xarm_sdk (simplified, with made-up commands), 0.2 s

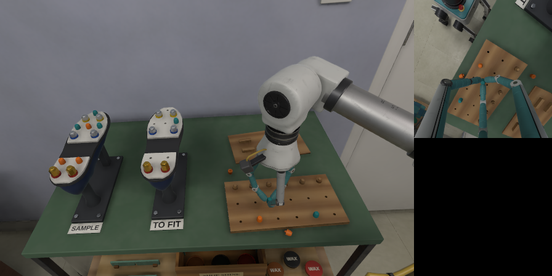R 438 -300 64, -1 0 -100, 100 3 -1, 9, tips 0 -11 199, 9 5 200, -9 6 200. Base. Camera 87 -177 590, 74 3 -67, -2 -100 -6
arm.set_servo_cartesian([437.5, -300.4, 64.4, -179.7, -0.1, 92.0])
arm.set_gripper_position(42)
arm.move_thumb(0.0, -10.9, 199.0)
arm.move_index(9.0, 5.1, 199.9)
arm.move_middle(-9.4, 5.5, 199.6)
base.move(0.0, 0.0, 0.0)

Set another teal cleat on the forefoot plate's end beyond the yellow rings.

arm.set_servo_cartesian([479.3, -257.9, 104.9, -179.7, -0.1, 92.0])
arm.set_gripper_position(0)
arm.move_thumb(0.0, -3.0, 196.2)
arm.move_index(-0.2, -0.6, 195.9)
arm.move_middle(0.7, -0.1, 195.6)
base.move(0.0, 0.1, 0.0)
